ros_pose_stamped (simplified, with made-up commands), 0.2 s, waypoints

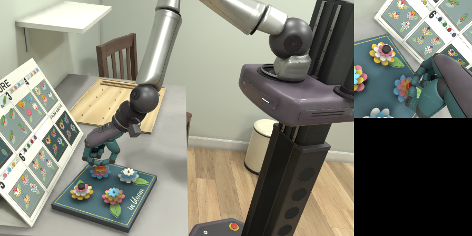R 589 5 873, 0 0 -100, 99 -15 0, 0, tips 17 35 106, 19 52 107, 6 44 74, -10 40 66, -21 39 59. Base. Camera 660 720 1429, -33 -82 -48, -94 31 11
pose: {position: {x: 0.5888, y: 0.0052, z: 0.8726}, orientation: {x: 0.760, y: 0.650, z: 0.001, w: 0.000}}
gripper: {position: 0.0000}
thumb: {thumb_x: 0.0173, thumb_y: 0.0352, thumb_z: 0.1058}
index: {index_x: 0.0192, index_y: 0.0520, index_z: 0.1068}
middle: {middle_x: 0.0063, middle_y: 0.0439, middle_z: 0.0739}
ring: {ring_x: -0.0100, ring_y: 0.0400, ring_z: 0.0656}
little: {little_x: -0.0212, little_y: 0.0391, little_z: 0.0593}
base: {forward: 0.0000, left: 0.0000, turn_left: 0.000}

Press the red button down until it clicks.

pose: {position: {x: 0.5873, y: 0.0050, z: 0.8661}, orientation: {x: 0.759, y: 0.651, z: 0.001, w: 0.000}}
thumb: {thumb_x: 0.0173, thumb_y: 0.0391, thumb_z: 0.1068}
index: {index_x: 0.0190, index_y: 0.0504, index_z: 0.1080}
middle: {middle_x: 0.0062, middle_y: 0.0440, middle_z: 0.0741}
ring: {ring_x: -0.0108, ring_y: 0.0400, ring_z: 0.0660}
little: {little_x: -0.0207, little_y: 0.0383, little_z: 0.0589}
base: {forward: -0.0001, left: -0.0001, turn_left: 0.000}
